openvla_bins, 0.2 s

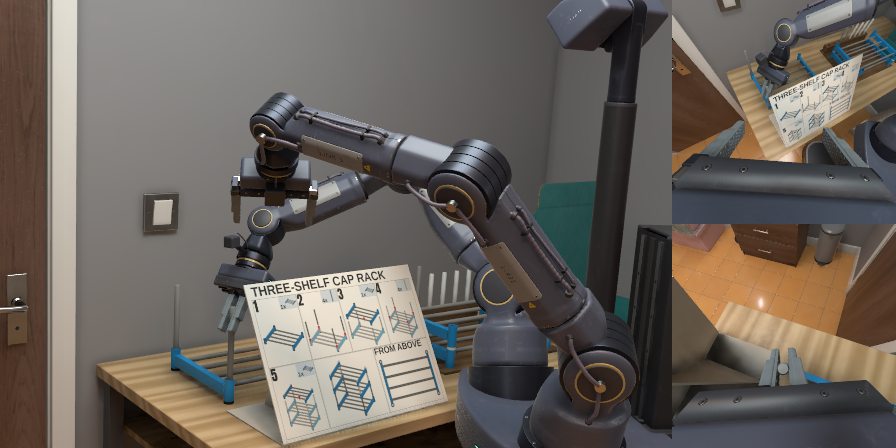R -212 201 1756, -31 88 -36, -89 -13 44, 11. L -106 -14 1511, -9 63 77, 100 4 9, 110. Base. Camera 677, 6 -98 -17

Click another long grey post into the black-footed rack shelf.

127 138 130 128 128 128 0 128 128 128 128 128 128 255 128 128 128
